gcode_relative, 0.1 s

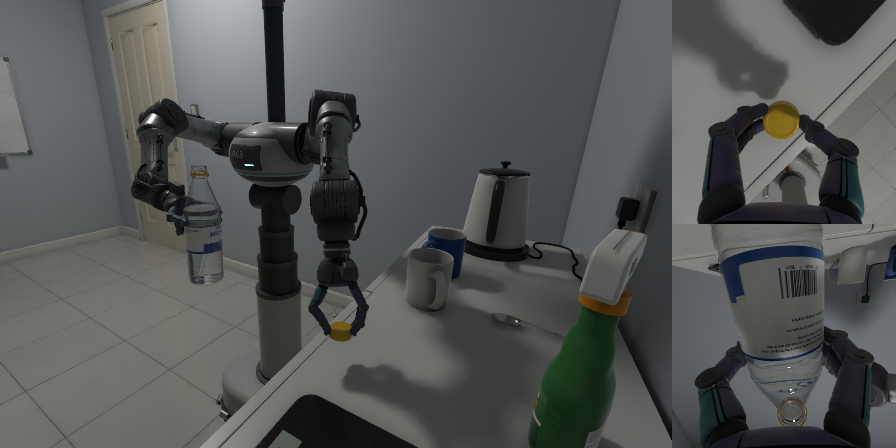R 381 166 153, 8 98 -18, -100 8 0, 53, tips 0 -33 96, 8 31 97, -8 31 97. L 403 468 52, 26 21 -94, 62 -79 -1, 23, tips 0 16 95, 8 -18 96, -8 -19 96. Camera 719 645 307, -83 -49 -29, -51 86 2

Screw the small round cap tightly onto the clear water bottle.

T1 G91 G1 X0.0 Y0.0 Z0.0 A0.0 B0.0 C0.0 S37.7
T2 G91 G1 X-1.3 Y-14.4 Z16.3 A-0.1 B0.6 C0.0 S7.6
